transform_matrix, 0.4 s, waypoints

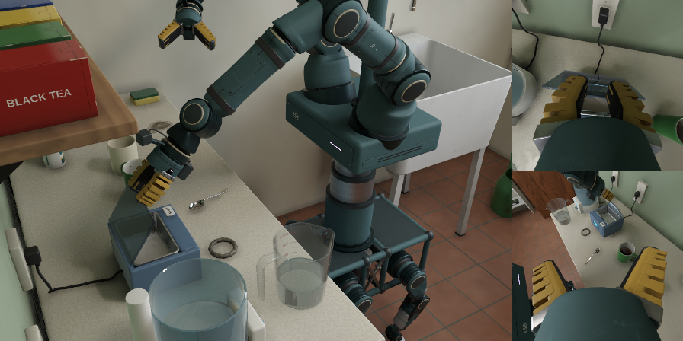R 510 -141 1219, 40 77 -49, 90 -43 5, 87. L 766 220 1066, 73 0 -68, 0 -100 0, 29. Camera 964 1109 1687, -39 -74 -54, -88 47 -1
right matrix: 0.172 0.900 0.401 0.510 0.461 -0.434 0.774 -0.141 0.871 0.052 -0.489 1.219; gripper: 0.087
left matrix: 0.685 0.001 0.729 0.766 0.000 -1.000 0.002 0.220 0.729 -0.001 -0.685 1.066; gripper: 0.029

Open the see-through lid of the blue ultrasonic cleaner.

right matrix: 0.172 0.900 0.401 0.511 0.461 -0.434 0.774 -0.141 0.871 0.052 -0.489 1.219
left matrix: 0.679 0.001 0.734 0.774 0.003 -1.000 -0.001 0.221 0.734 0.003 -0.679 1.070; gripper: 0.024
